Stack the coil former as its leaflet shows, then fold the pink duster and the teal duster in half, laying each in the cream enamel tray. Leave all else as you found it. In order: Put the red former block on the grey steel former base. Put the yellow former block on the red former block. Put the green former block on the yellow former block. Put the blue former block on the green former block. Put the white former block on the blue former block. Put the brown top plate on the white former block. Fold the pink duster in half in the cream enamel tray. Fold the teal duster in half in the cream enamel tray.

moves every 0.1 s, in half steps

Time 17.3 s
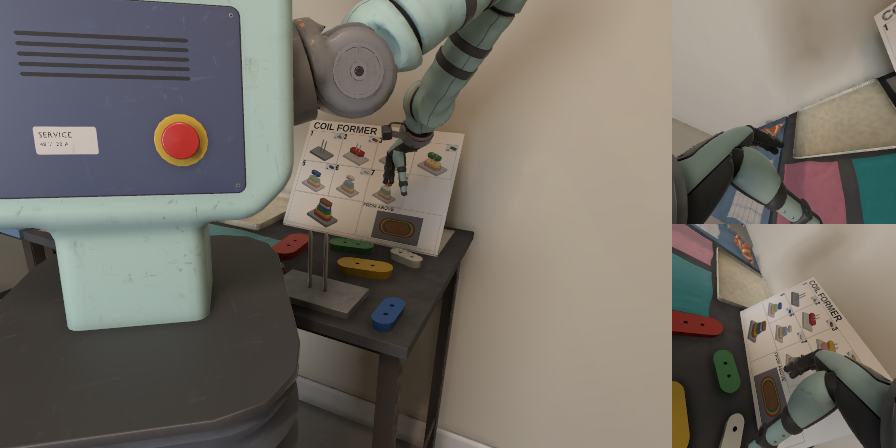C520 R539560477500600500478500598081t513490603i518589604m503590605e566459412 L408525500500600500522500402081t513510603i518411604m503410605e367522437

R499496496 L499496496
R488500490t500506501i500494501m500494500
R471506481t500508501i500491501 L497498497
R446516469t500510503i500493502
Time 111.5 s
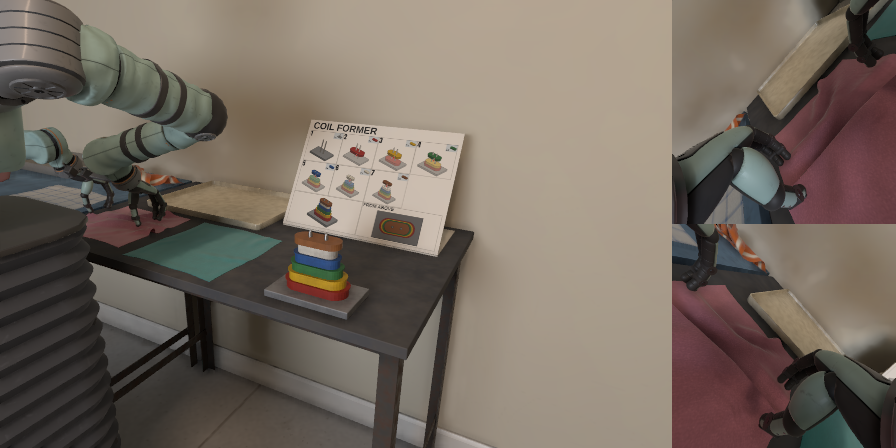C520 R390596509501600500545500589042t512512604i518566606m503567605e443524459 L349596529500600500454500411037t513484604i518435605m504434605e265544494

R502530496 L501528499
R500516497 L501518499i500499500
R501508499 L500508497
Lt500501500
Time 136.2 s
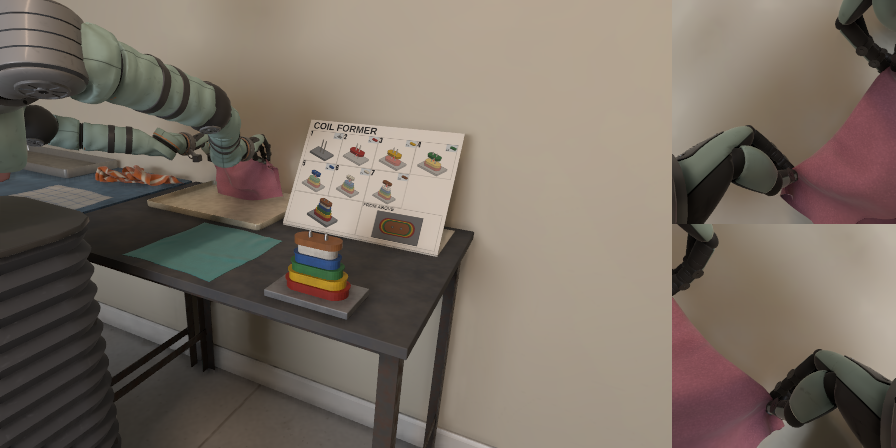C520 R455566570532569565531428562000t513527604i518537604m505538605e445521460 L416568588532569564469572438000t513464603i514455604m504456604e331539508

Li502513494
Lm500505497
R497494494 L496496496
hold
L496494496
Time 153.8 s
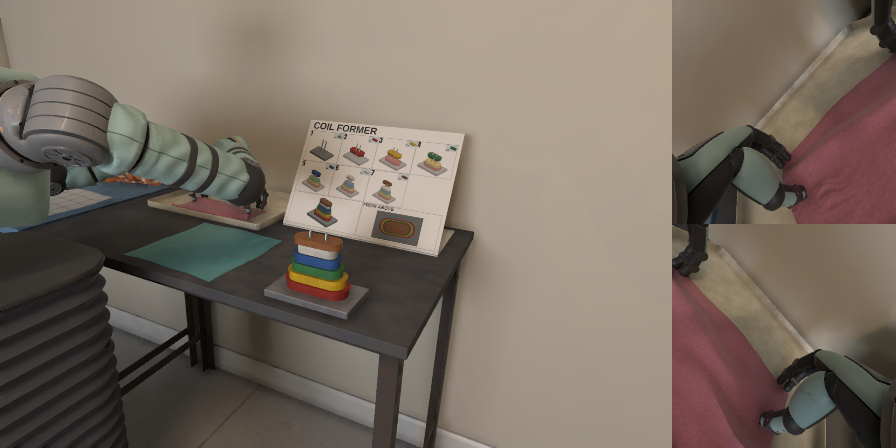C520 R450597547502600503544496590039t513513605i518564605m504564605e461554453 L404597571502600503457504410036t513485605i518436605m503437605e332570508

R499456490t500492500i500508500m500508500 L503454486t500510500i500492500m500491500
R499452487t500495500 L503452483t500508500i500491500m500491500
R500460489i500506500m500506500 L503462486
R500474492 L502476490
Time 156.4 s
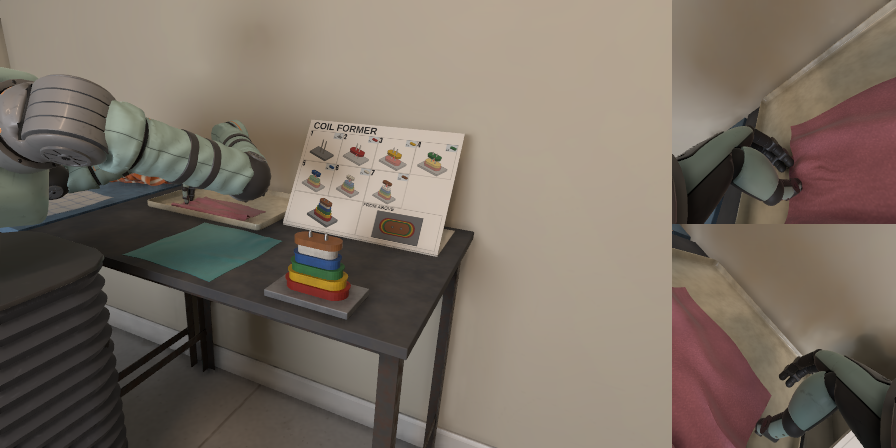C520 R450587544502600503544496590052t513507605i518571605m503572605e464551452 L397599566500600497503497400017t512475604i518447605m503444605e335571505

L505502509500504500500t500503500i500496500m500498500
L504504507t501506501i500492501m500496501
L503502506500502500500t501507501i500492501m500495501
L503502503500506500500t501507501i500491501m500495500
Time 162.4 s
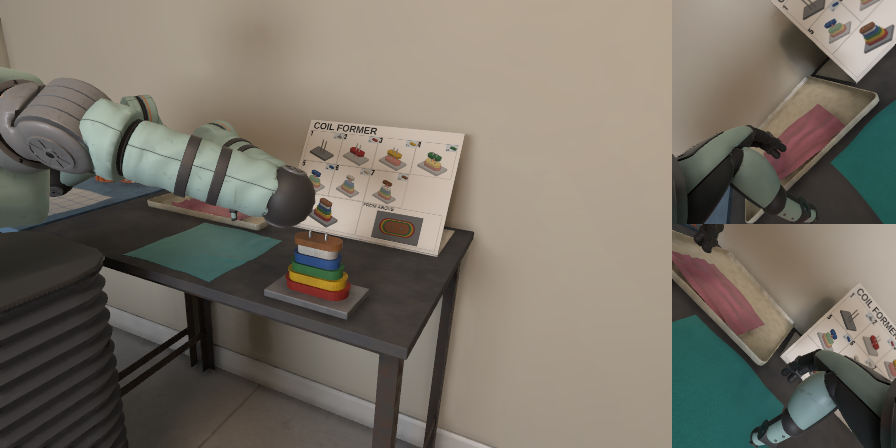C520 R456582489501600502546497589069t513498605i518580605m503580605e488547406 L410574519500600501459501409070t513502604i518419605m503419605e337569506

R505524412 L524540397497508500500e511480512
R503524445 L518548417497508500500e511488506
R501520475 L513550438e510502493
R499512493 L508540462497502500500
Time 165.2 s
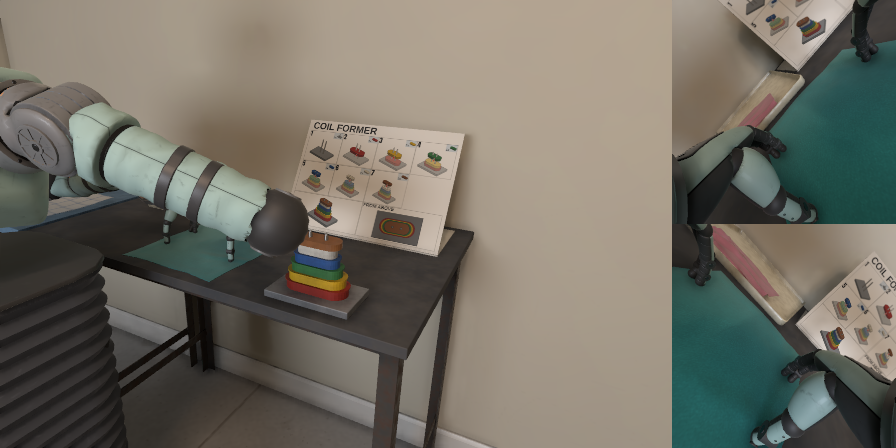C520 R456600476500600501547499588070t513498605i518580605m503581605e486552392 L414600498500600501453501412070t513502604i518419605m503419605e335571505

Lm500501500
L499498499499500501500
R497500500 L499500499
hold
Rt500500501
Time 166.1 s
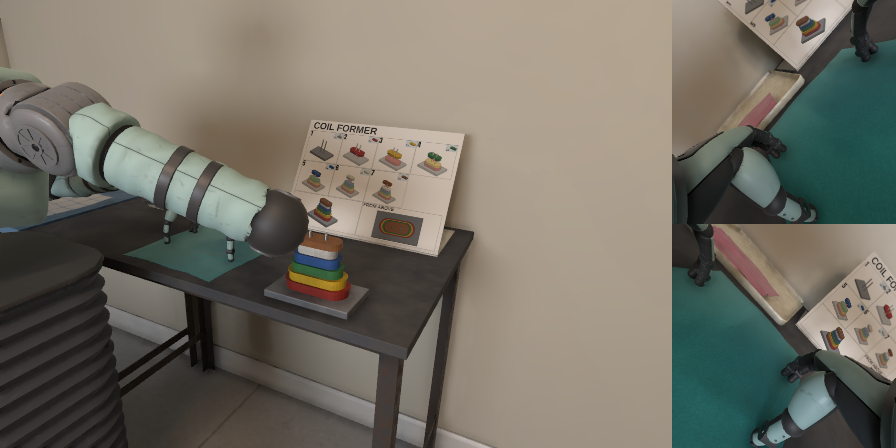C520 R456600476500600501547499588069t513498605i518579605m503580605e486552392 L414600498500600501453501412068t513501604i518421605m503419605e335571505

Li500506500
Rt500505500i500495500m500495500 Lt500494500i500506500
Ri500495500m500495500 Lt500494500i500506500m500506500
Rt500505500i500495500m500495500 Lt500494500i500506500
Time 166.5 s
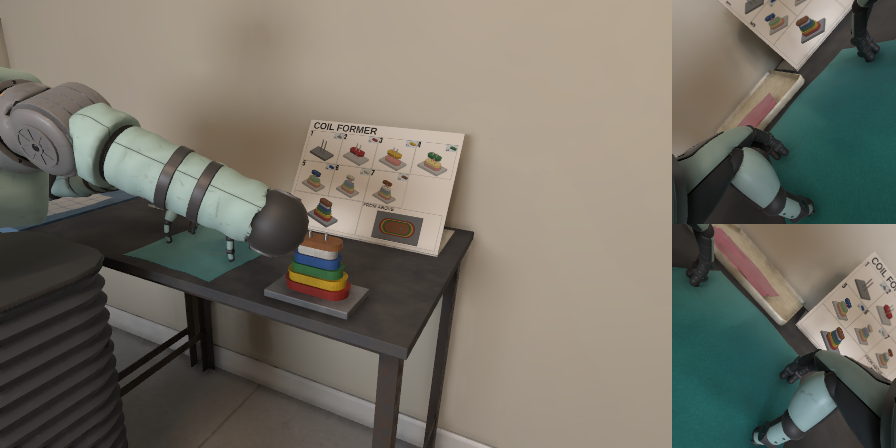C520 R456600476500600501547499588063t512500604i518573605m503578605e486552392 L414600498500600501453500412058t513496604i518428605m503423605e335571505

Rt500506500i500495500m500495500 Lt500494500i500506500
Ri500495500m500495500 Lt500494500i500506500m500505500
Rt500506500i500495500m500495500 Lt500494500m500505500
Rt500506500i500495500m500495500 Lt500494500i500505500m500505500
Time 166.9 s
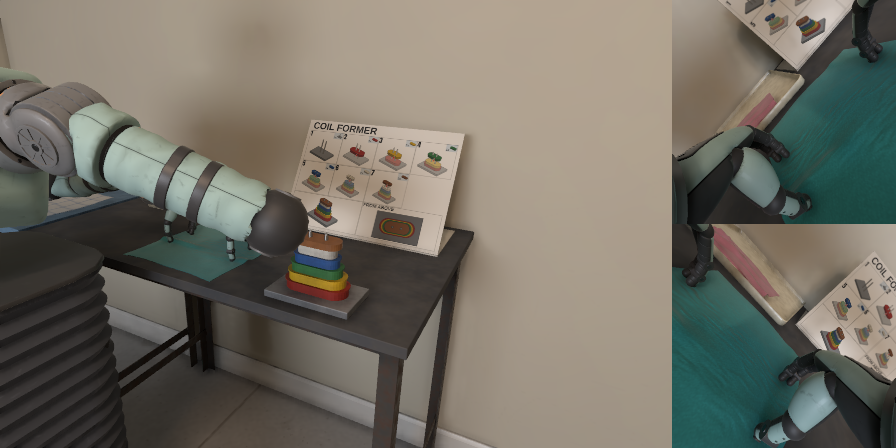C520 R456600476500600501547499588056t512503604i518569605m503574605e486552392 L414600498500600500453500412050t513492604i518432605m503427605e335571505

Rt500506500i500495500m500495500 Li500505500m500505500
Rt500506500i500495500m500495500 Lt500495500i500505500m500505500
Rt500506500i500495500m500495500 Lt500495500i500505500
Rt500506500i500495500m500495500 Li500505500m500505500
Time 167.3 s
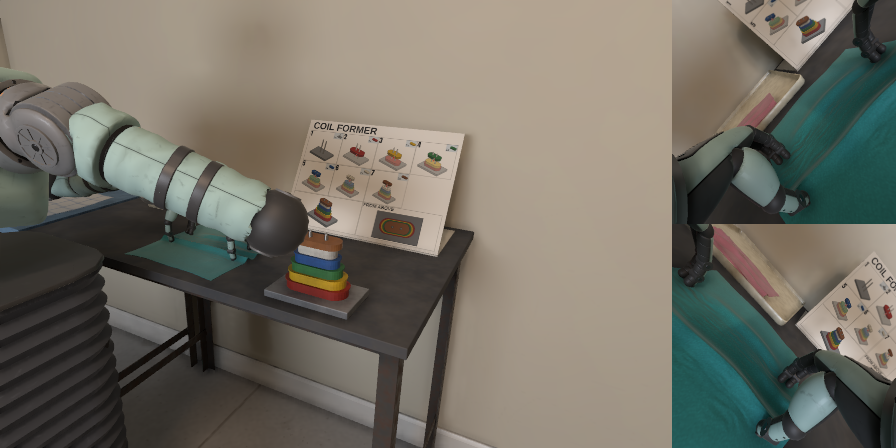C520 R456600476500600501547499588049t512506604i518567605m503570605e486552392 L414600498500600500453500412044t513489604i518434605m503432605e335571505

Rt501506500i500495500m500495500 Lt500495500
Rt501506500i500495500m500495500 Li500505500m500504501
Rt500506500i500494499m500495500 Lt500496500i500505500m500504501
Rm500495500 Lt500495500i500506500m500505500
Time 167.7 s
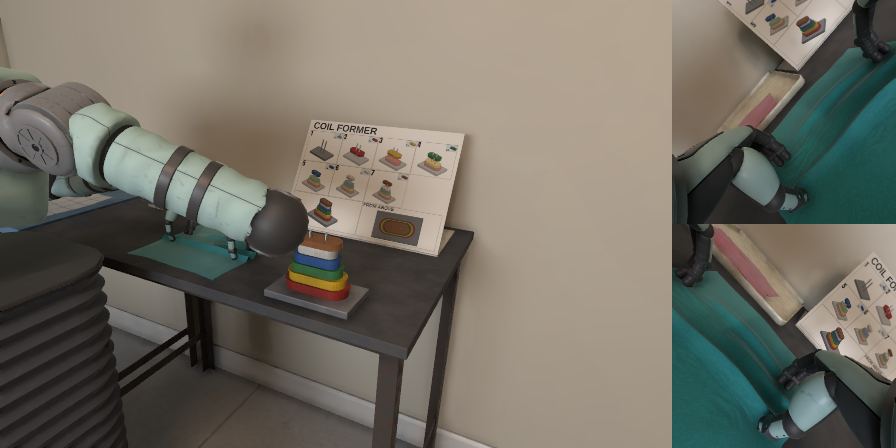C520 R456600476500600501547499588042t512509604i518563605m503565605e486552392 L414600498500600501453501412038t513486604i518437606m503435606e335571505

Rt500505500i500494500m500495500 Li500506500m500505500
Rt500506500i500496500 Lt500496500i500506500m500501500
R499500499i500496500m500495500 Lt500496500i500506500
Ri500495500m500495500 Lt500496500i500507500
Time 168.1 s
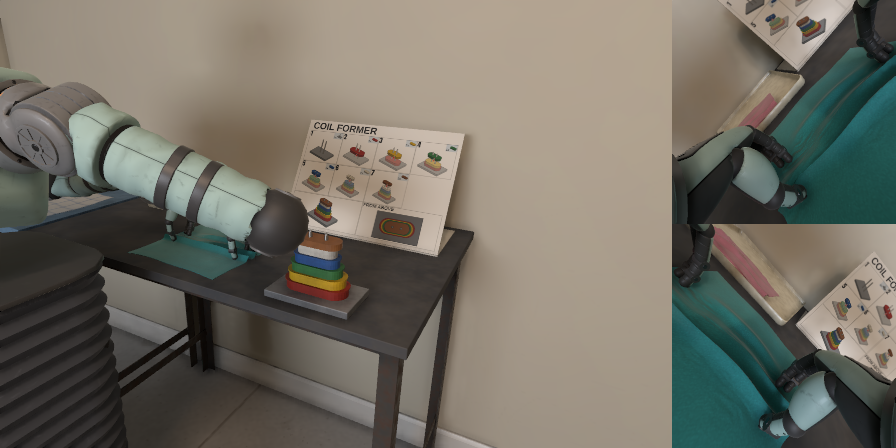C520 R456600476500600501547499588036t512512604i518558605m503563605e486552392 L414600498500600501453501412032t513483605i518440606m503436605e335571505

Rt500506500m500495500 Lt500496500i500503499
Ri500496500m500497500 Lt500495500
Rt500505500i500495500m500499500
Rt500505500i500495500 Lt500495500
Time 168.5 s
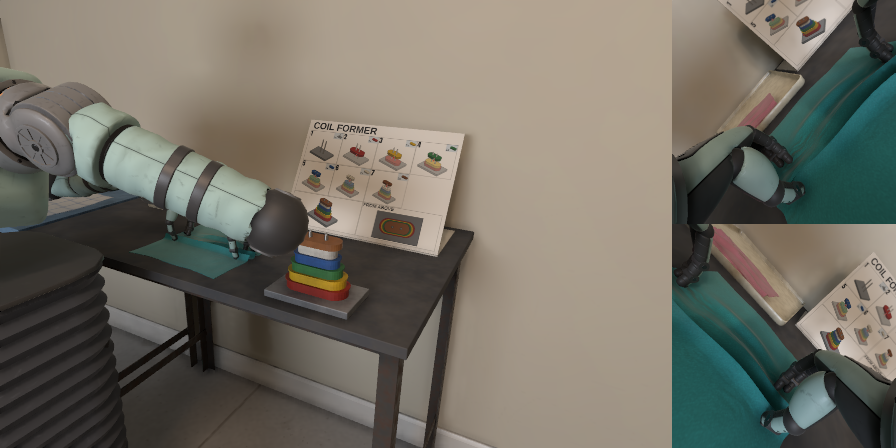C520 R456600476501600501547499588030t512515605i518552605m503562606e486552392 L414600498500600501453500412028t513479605i518443605m503435605e335571505

Rt500506500i500495500 Lt500495500
Rt500506500i500495500 Lt500495500
Rt500507500i500494500 Lt500494499
Rt500503500i500494500 L499502501t500493499
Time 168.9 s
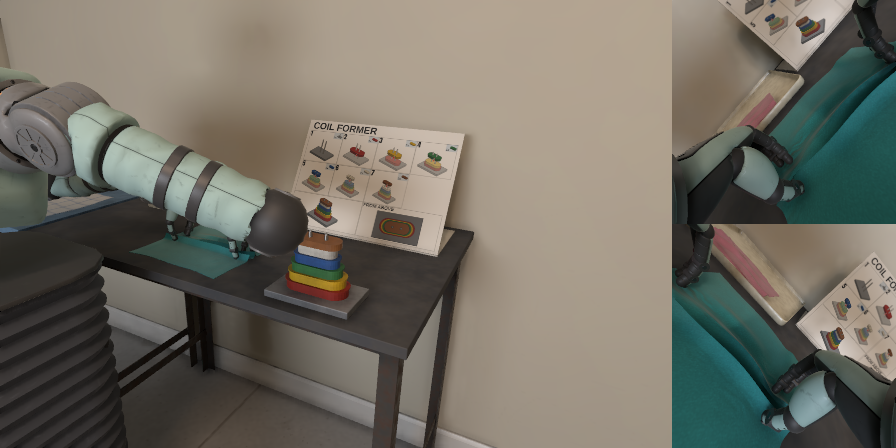C520 R456600476500600501547499588025t512517605i518547606m503561606e486552392 L414600498500600500453500412026t513477605i518443605m503435606e336571505

Ri500494500 Li500502499m500502499
Ri500494499 Lt501486496i500508498m500505499
Ri500493498 Lt502477491i499514496m500508498
Rt501509498i499495498m500498499 Lt503476490i499514496m500508498
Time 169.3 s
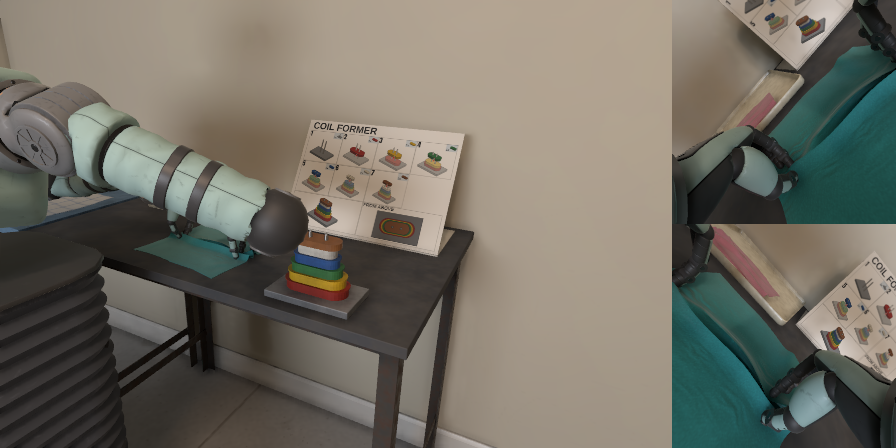C520 R456600476500600501547499588022t512516605i518541605m503560605e486552392 L414600498500600500453500412005t514463601i517451603m503440604e335571505

Rt502519495i498491496m500495498 Lt502485493m500507498
Rt503528492i498488494m500492498 Lm500505499
Rt502526491i499488494m500493498 Lt502488495i500510497
Rt502521493m500494499 Lt502487494m500503500
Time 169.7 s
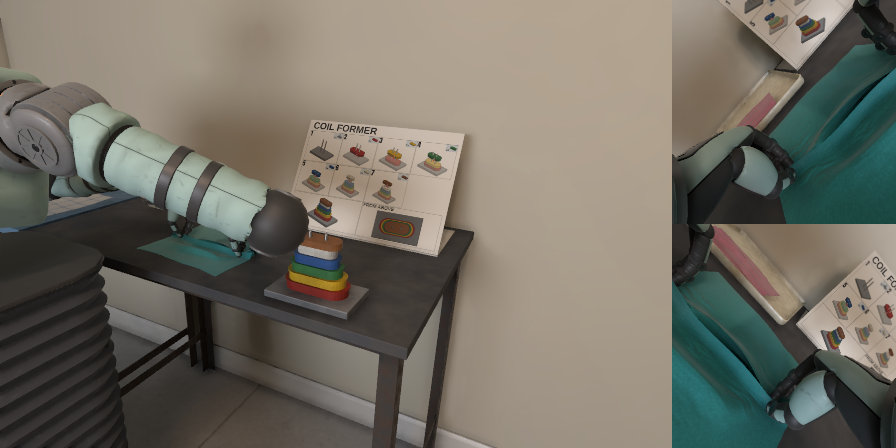C520 R456600476500600501547499588006t513527603i517537603m503553603e486552392 L414600498500600500453500412001t514462601i518451604m503446603e335571505

Ri499488494 Li500511496
Rt502521492i499487493m500497499 Lt502486494i499512496m500503500
Rt502522491m501496499
Rt502523491i498486492
Lt502485493i499513495m500502499
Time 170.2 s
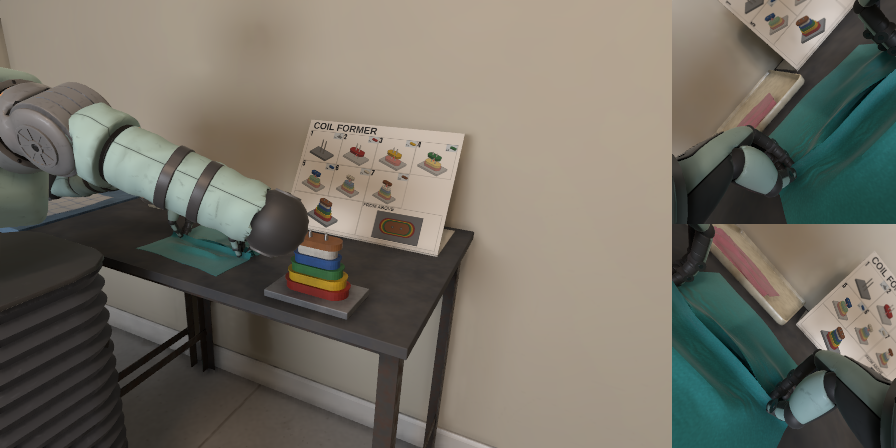C520 R456600476500600501547499588003t513527604i518537604m504550603e486552392 L414600498500600500453500412000t513462602i517451604m503448603e335571505

Rm500497499 Lt502484493i500514495
Rt502523491m500497500
Lm500502500
Rt502524491m500497500 Lm500503499
Lt501484492i498515494
Lt501483492
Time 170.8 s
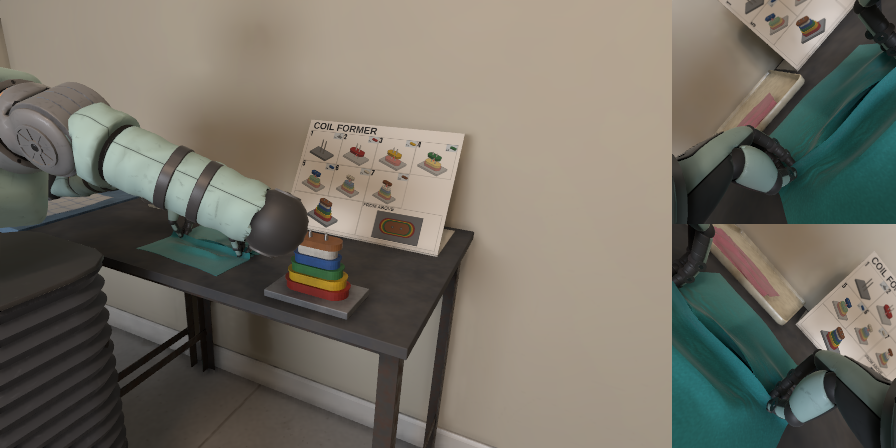C520 R456600476500600501547499588001t513529604i518538604m504546603e486552392 L414600498500600500453500412000t514462602i519451605m503449603e335571505

Rt502524490m500498499
hold
R499492501 L497494500
R499482501 L497482500m501503499
R499462501 L499462499t501483491e510490504
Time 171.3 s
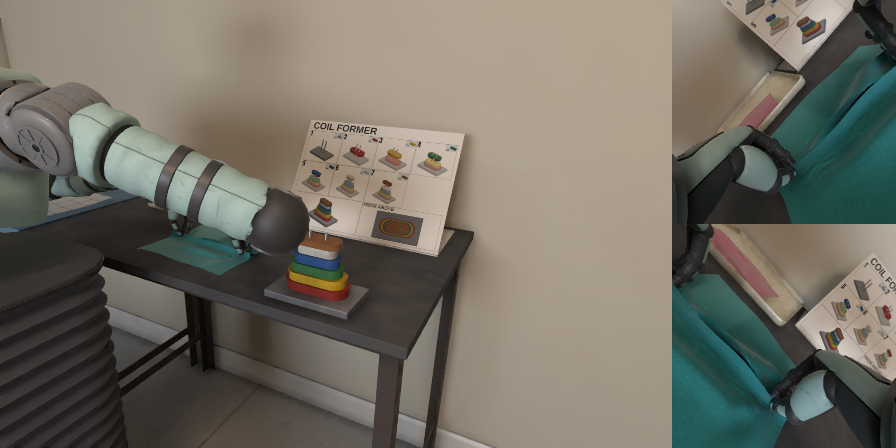C520 R456599476500600501547499588000t511533603i518539604m504546603e486551392 L414598498500600500453500412000t514461602i519450605m503449603e336571505

R496442498m500498499 L500444497
R496442498 L500442497
R496454498 L499452499e515480510
R497472500 L499472499i498516494e508480514
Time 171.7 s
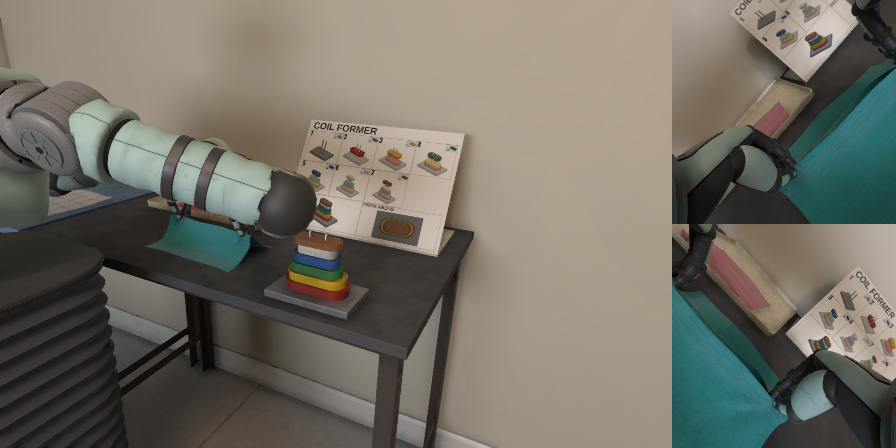C520 R456588476500600501547499588000t509535602i518538604m504547603e488545394 L415587498500600500453500412000t514461602i519451605m504450603e339568507

hold
R497496500 L497496500
Lm500503499
hold
Lt502483491
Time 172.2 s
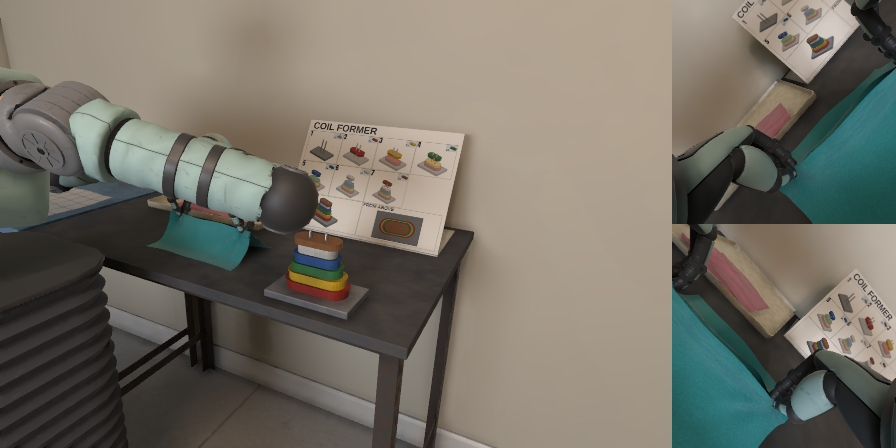C520 R456586476500600501547499588000t509535602i518538604m504547603e489544394 L415586498500600500453500412000t514461602i520451605m504451603e340567507

Li497516493
R499492499 L497492497
R497480500 L497480497
R497464500 L499464499e511478512
R496446501 L500446500e515444533
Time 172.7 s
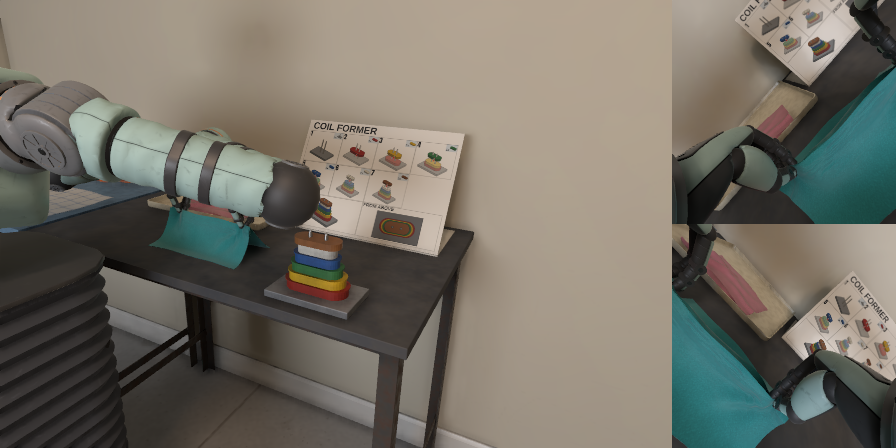C520 R456583476500600501547499588000t509535602i518538604m504547603e489542395 L415583498500600500453500412000t515461602i521452605m504451603e341565508

R496434510 L500434508501500499500e513416546
R497430525503500497500 L498430524506500497500e504408548
R499434548509500495500 L500434544509498495500e492414544
R501446571514500492500 L501446568513498493500e478440535
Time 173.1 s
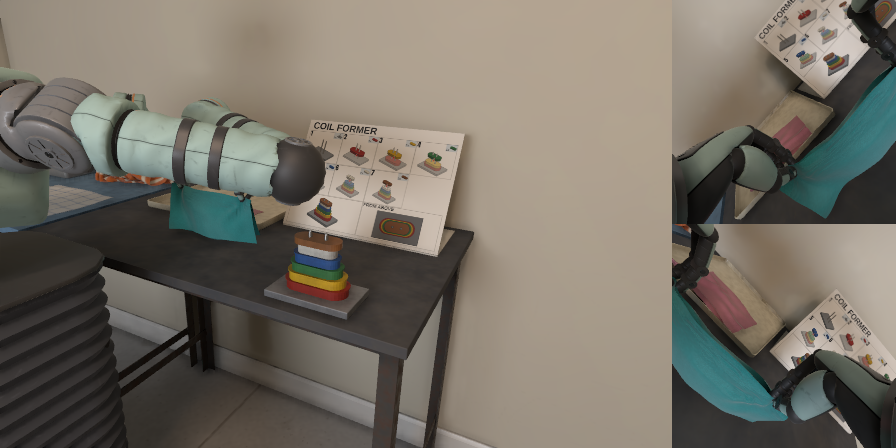C520 R456568483502600504547495588000t509535602i518538604m504547603e491536402 L415569504502600504454505411000t515461602i521452605m504451603e342545518

R502460589519500491500 L502458586517500492500e468478522
R502472600520498489500 L503470599520500489500e464502515
R503480605522498488500 L503480605522500488500e463514510
R503488608523500489500 L503488605522500488500
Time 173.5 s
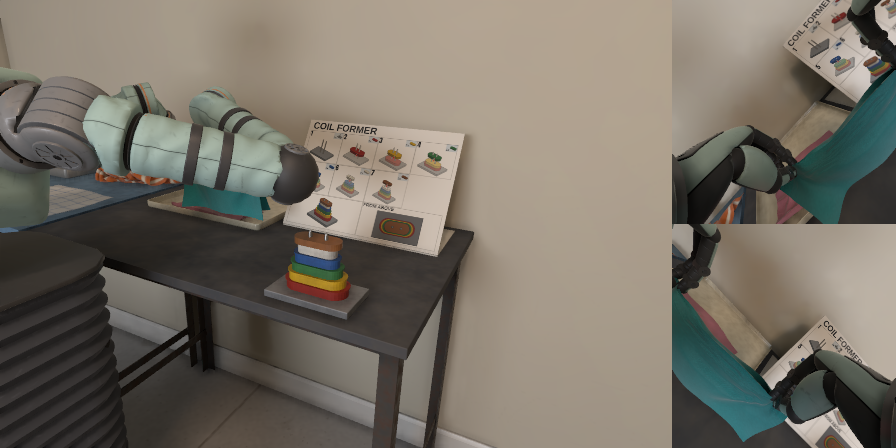C520 R458562505510598518545480587000t509535602i518538604m504547603e487542419 L417562526509598518455520413000t514461602i521452605m504451603e335543522

R504492609524500488500 L502494606523498489500
R504496609524498488500 L501496609524498488500
R504498609524498488500e464518561 L503498608523500486500
R504500609524500488500e462510561 L503500608523500486500
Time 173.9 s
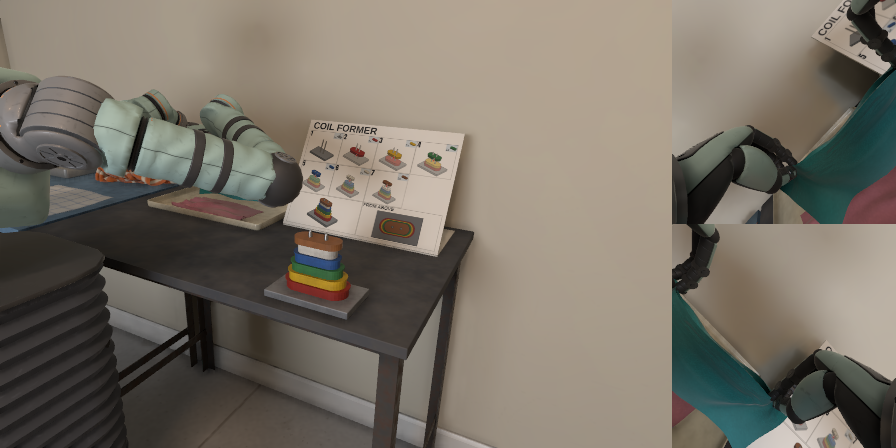C520 R459561530517593533542462582000t509535602i518537604m504547603e480547434 L419561551517593534458538417000t514461602i521452605m504451603e328542525

R503502608524500488500e459508561 L503500608524500488500
R504504606524498488500e456506558 L503502605523500489500
R506506602524498488500e453502558 L502506600522500488500
R505508595523498489500 L502508595520500489500
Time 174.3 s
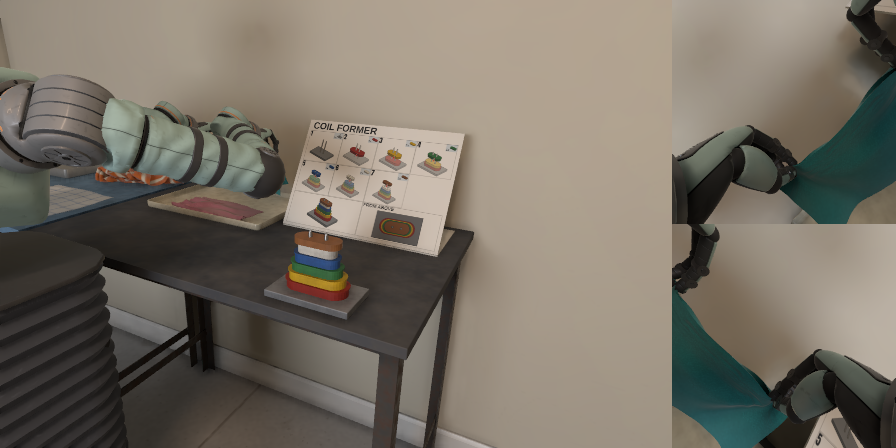C520 R461562555525584548538446575000t509535602i518537604m504547603e470547447 L420562575524584549462554425000t514461602i521452605m504451603e326539526

R505512589520498489500 L503512588519500491500
R504514585519500491500 L504516582519500491500e533502491
R504516576517500492500 L502516575519498491500e540502490
R503514567517498492500 L501514565514498492500
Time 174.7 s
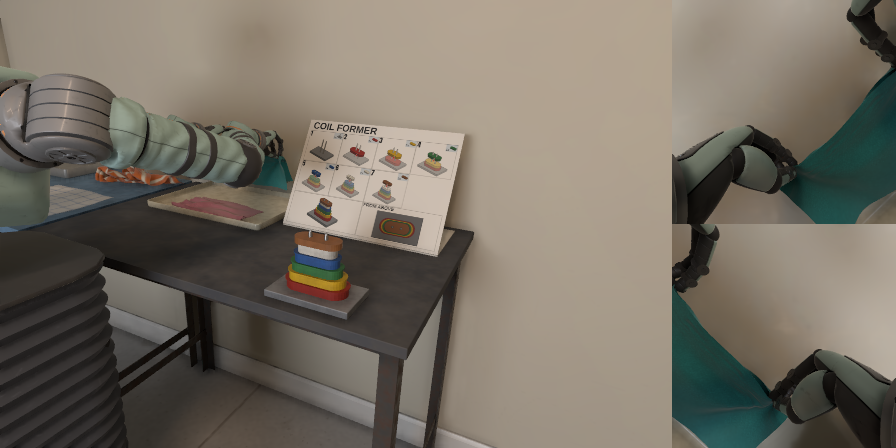C520 R463565575530575559534434567000t509535602i518537604m504547603e457546460 L421565595529575560467567433000t514461602i521452605m504451603e332539524

R503512552513498493500 L502512551511500495500
R501508533509500495500 L502506534509500495500
R500504514 L501504516506500497500
L499500501
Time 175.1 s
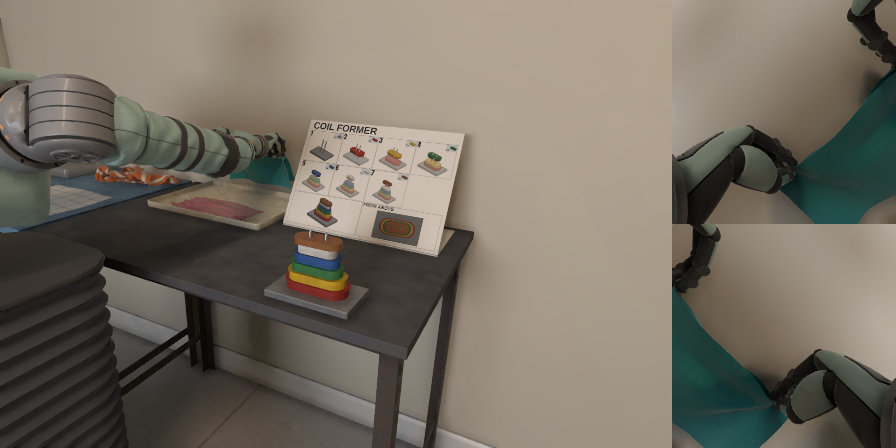C520 R463567584532570564531428563000t509535602i518537604m504547603e446544467 L422567604531570564469572437000t514461602i521452605m504451603e339540522

hold
hold
hold
hold
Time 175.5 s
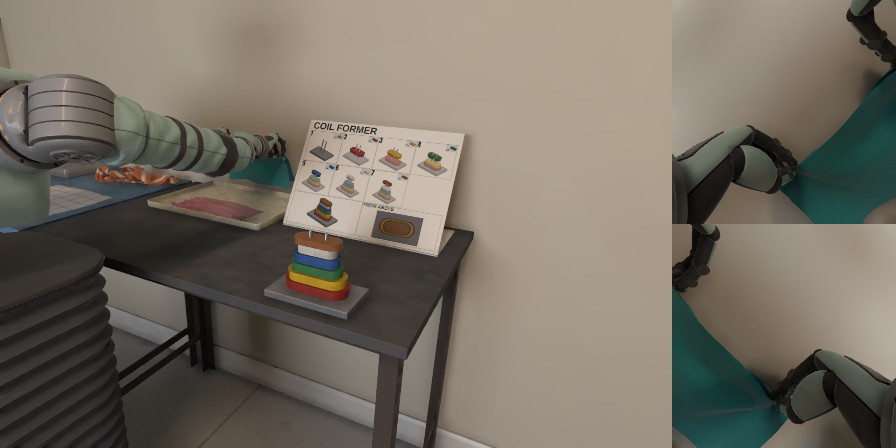C520 R463567584532570564531428562000t509535602i518537604m504547603e445544467 L422567604531570565469572438000t514461602i521452605m504451603e339540522

hold
R500496492 L499496493
hold
R499496493
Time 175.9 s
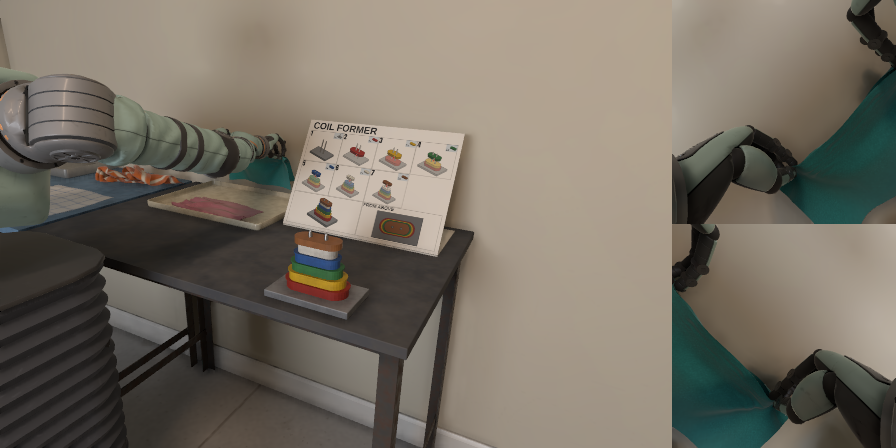C520 R464567584532570564531428563000t509535602i518537604m504547603e446544467 L422567604531570565469572438000t514461602i521452605m504451603e339540522

hold
hold
R488516473 L488516476
R477538450499500501500 L477538453497500500500
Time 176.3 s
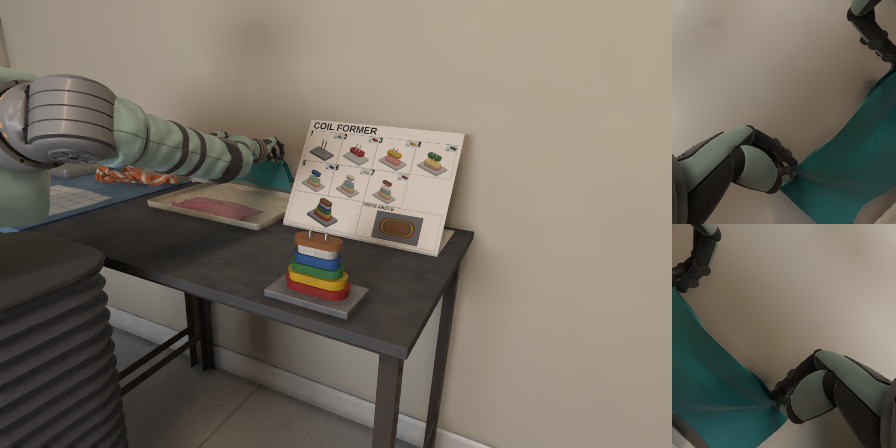C520 R462571580532570564531429563000t509535602i518537604m504547603e448547465 L421571600531570564469571437000t514461602i521452605m504451603e336542522

R472550438494500503500e536548457 L470550440494500503500
R469558433491498505500e531544457 L466558433490500504500
R468562431486498508500e524544458 L466562433484500507500
R469562436479500509500e515536464 L469562436480500511500e465522498
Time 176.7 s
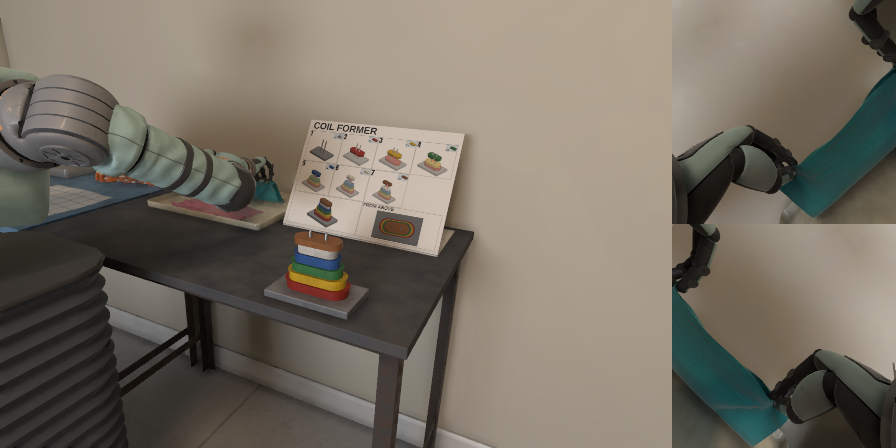C520 R455584566528577557534436569000t509535602i518537604m504547603e456558454 L414584586528577557466564431000t514461602i521452605m504451603e324551522

R473562446476500512500e508526476 L473562446476500512500e479514498
R480558458476500512500 L478560457474500513500e489510497
R487546471483500508500 L485546470481500509500
R492528480491500505500t506517493i497487493 L491528481t501483492m500502500
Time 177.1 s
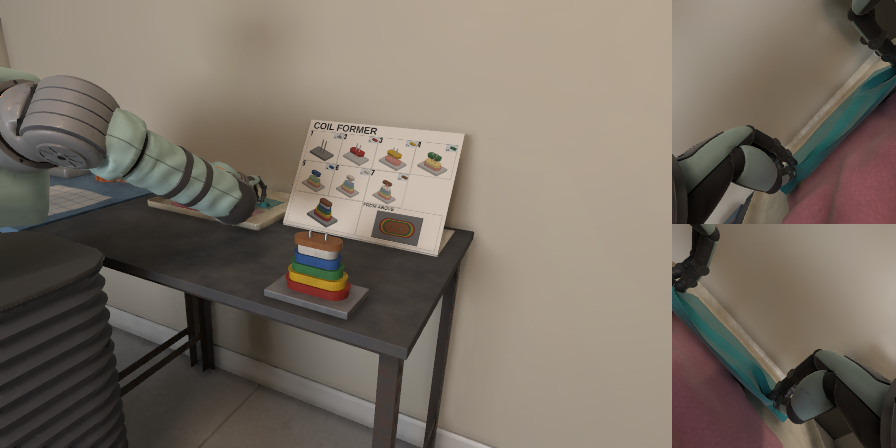C520 R451596558523586545538449577000t509535602i518537604m504547603e457563450 L410596578522586545462550422000t514461602i521452605m504451603e320554522

R496512490t505507497i499497498m500503501 L496512493t500494497i497507497m500497501
R499498499t504488502i501517503m499514503 L500498500t499514502i497492500m500487502
R501494504t504475502i500527502m499519502 L503494503t499528502i498482500m500482502
R503492506t505471502i500529501 L503492506t500532502i499479500m500483501
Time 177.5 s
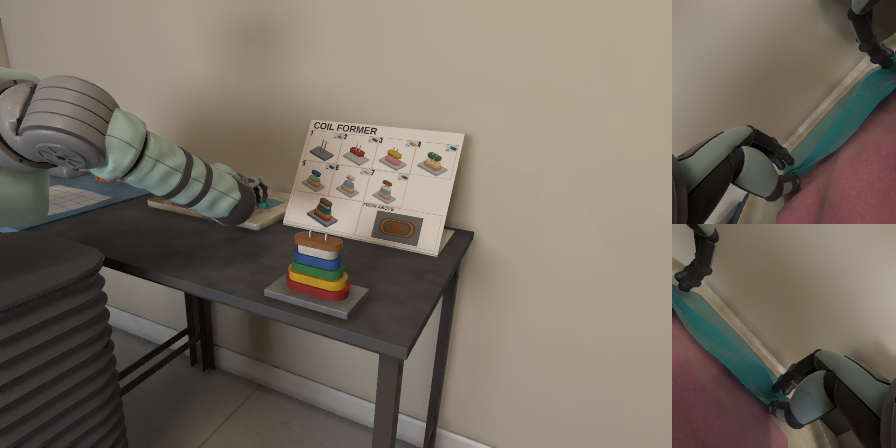C520 R451597558522587545538450578022t512523604i518554606m503561605e457563449 L410597578522586545462550422023t513475604i518441606m504437605e320555521

R503492506t502479501i499518499m500512500 L503490506t500522501i499484500
R504494504t501486500i499511499 L501494504t500516500
R504496504t500489501i500505500 L503496506t500513500i500498500
R504496507t500489500 L504496507t500512500
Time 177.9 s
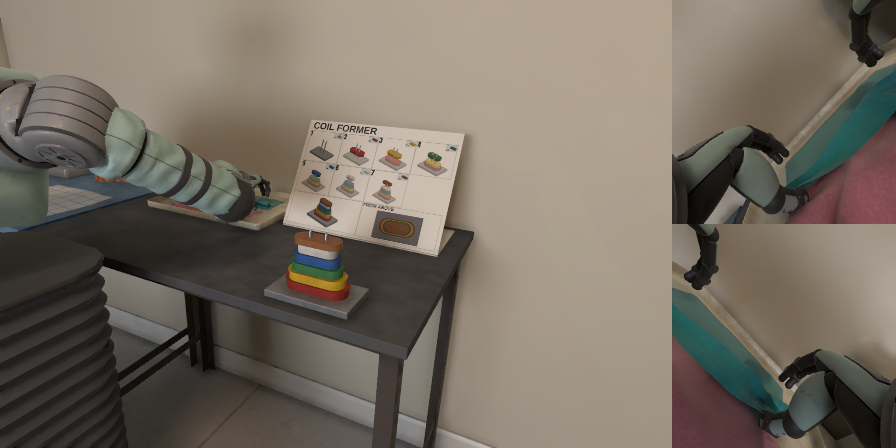C520 R452596560522587545538450578046t513511604i518569605m503569605e457562451 L411595580522586545462550422046t513489604i518430605m504430605e321554522

R504494507 L504496507t500511500
R503496506t499492500 L503496506
R503496506 L501498504
Rt499496500 L501498504500500500500
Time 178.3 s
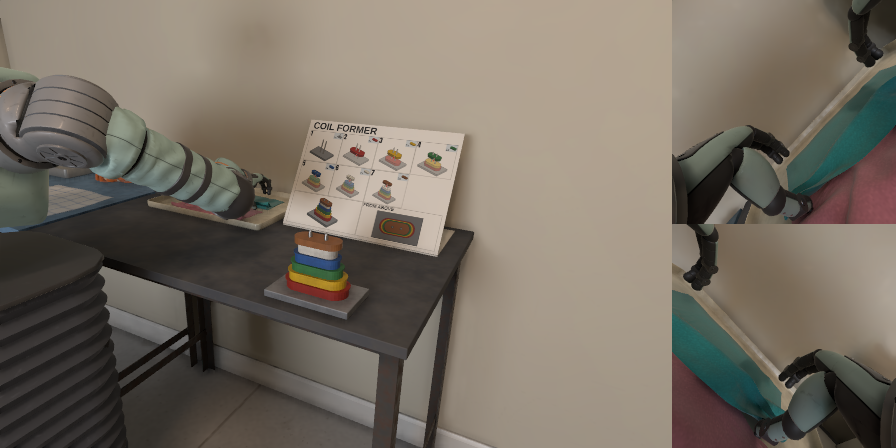C520 R452595561522587545538450578053t513504604i518570605m503570605e456561452 L411595581522587545462550422052t513495604i518430605m504430605e322553522

R501498501t499498500 Lt500503500
Rt499500500
Rt499501500 Lt499500500
Rt499502500 Lt499499500
R500498497t499503500 L499498499t499499500
R496490493t499503501 L497490494t500498500
